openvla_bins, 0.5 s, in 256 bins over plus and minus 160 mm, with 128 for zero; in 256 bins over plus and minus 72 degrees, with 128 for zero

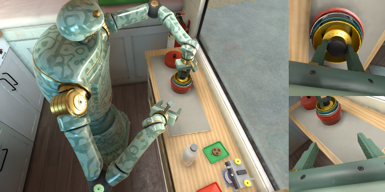R 125 53 833, 43 -31 85, 87 38 -30, 86. L 233 -125 1041, 3 57 82, -99 14 -7, 39. Base. Camera 901, -3 -57 -82

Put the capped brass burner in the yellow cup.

128 128 128 128 128 128 200 129 141 146 128 128 128 68 128 128 128
